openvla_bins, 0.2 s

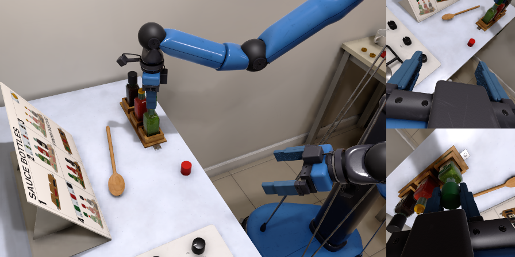R -129 -87 1121, -8 72 69, 2 69 -72, 32. L 182 95 799, -80 14 58, 39 -61 69, 94. Base. Camera 876, 8 -72 -69

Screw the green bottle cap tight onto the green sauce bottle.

127 137 136 128 128 128 1 128 128 128 128 128 128 255 128 128 128
